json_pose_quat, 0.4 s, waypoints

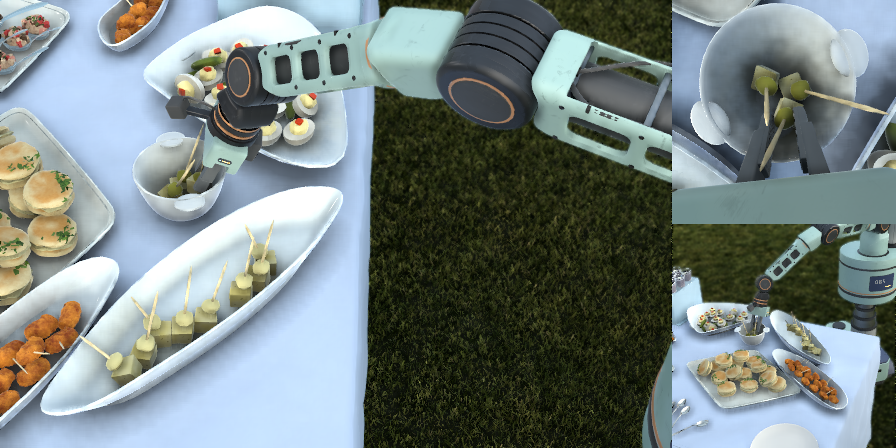R 352 -758 791, 28 -33 -90, -59 -80 11, 20. Camera 914 253 1866, -44 -55 -71, -79 61 2
{"arm": {"position": [0.352, -0.758, 0.791], "rotation": [0.118, 0.929, -0.295, 0.189], "gripper": 0.020}}

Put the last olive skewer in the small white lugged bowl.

{"arm": {"position": [0.358, -0.757, 0.779], "gripper": 0.027}}
